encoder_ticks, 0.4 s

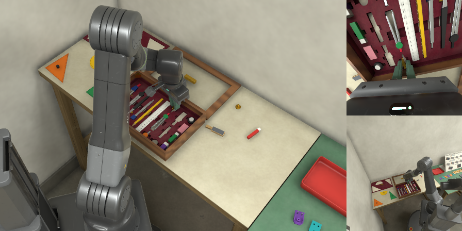R joints -60 36 100 -4 39 -141, 347 353 35, 8 5 -100, -42 91 1, 10. Torso joints 370. Base. Camera 109 -518 1148, 16 59 -79, 97 -25 0
1361,2455,3188,2000,2494,441,10,370,0,0,2048

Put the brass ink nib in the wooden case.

1359,2456,3190,1999,2491,443,0,370,0,0,2048
